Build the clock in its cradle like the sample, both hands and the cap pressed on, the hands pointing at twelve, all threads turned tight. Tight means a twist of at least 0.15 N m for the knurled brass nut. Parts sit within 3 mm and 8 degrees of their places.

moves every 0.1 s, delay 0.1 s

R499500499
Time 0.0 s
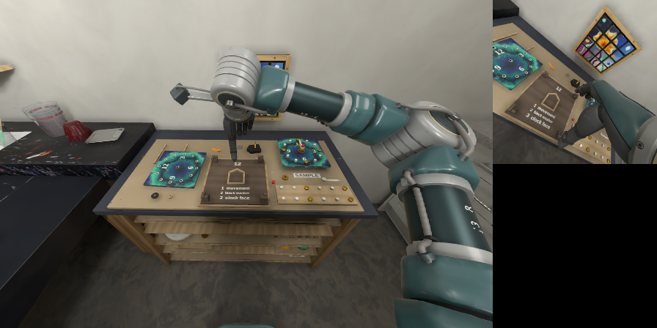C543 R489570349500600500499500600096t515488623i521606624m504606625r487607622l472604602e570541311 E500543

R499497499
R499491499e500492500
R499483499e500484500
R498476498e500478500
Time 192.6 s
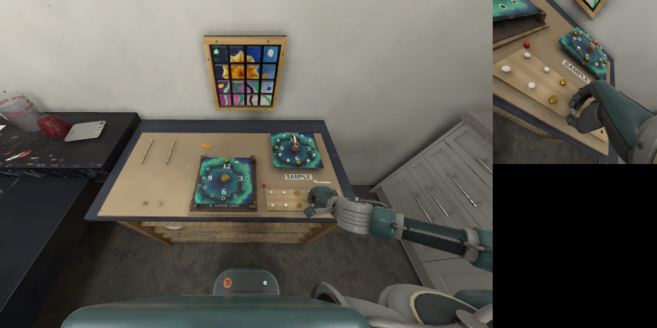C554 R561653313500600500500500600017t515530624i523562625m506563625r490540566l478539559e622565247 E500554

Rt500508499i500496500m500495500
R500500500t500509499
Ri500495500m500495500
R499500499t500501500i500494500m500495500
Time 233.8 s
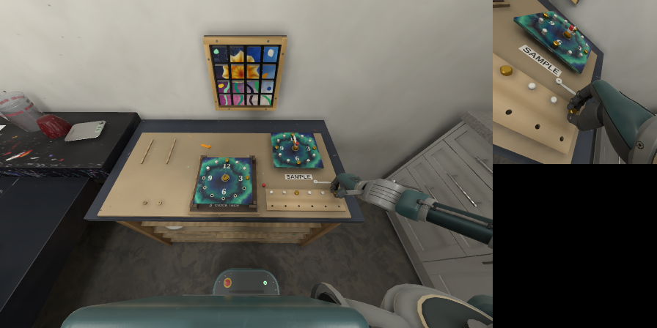C554 R587653327500600500500500600007t515536624i524554625m505561625r490540558l479540553e623559242 E500554

R500499500r500501499l500501499
R499497499
R499493499
R499488499t501517494i498492497m501490496r499501499
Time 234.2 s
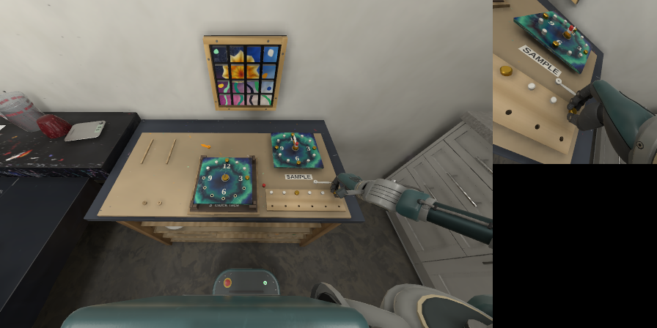C554 R587653326500600500500500600007t515536624i524554625m505562625r490542557l478541551e623559242 E500554

R494486500
R485487500
R473488502
R463486503
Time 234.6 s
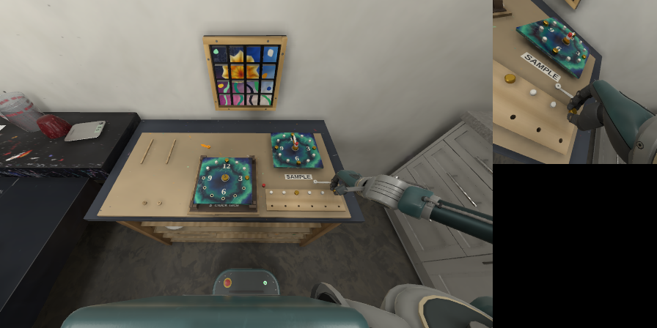C554 R584648327500600500501500600007t515536624i524554625m507562626r490542556l478542551e623558241 E500554

R452486504t501514496i498494498m499490496r500501500
R441487505t501511496i498496498m499491496
R434489505e490520543
R431490506t501513496i499495498
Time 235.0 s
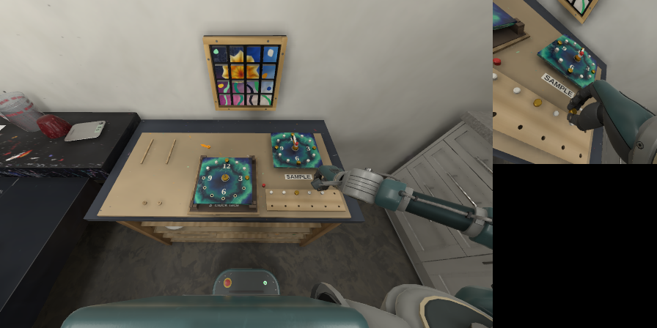C554 R560642329500600500501500600007t515535624i524554625m506562625r490543556l478542551e620565254 E500554

R431490506t501515495i499494498m500491496
R430491505499499500500t501517495i498493498m500490496
R431491506t501517494m500489495e465525558
R431491506e457523558
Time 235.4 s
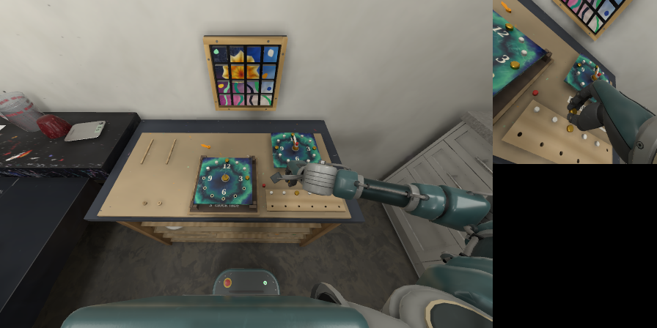C554 R535639331500600500500500600007t515536625i524553625m506562625r490543556l478542551e613574271 E500554

R431491506t501514496i499495498m500490496e451521555
R430490506t501512496m500491496e444518552
R430490506i499496498e440515547
R430490506e437512541
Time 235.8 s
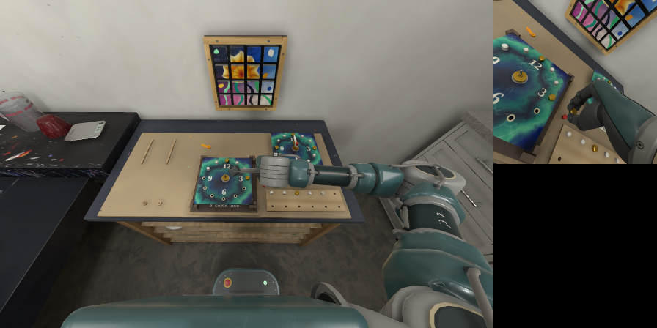C554 R504634335500600500500500600007t515535625i524553625m506562625r490543556l478542551e587584299 E500554

R430492505e434509535
R430493506e433506529
R433500506e435508520
R438510505e440509512
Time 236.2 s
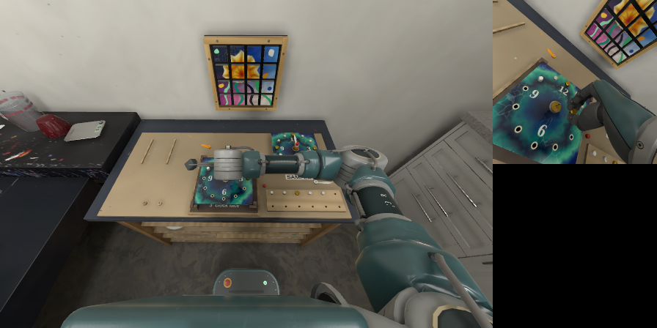C554 R476632337500600500500500600007t515535625i524553625m506562625r490543556l478542551e560587311 E500554

R446518504t501514496e448510505
R455519503t502516495i499495498m499490495e457509501
R466515502t502517494i499494498m499489495
R477511501
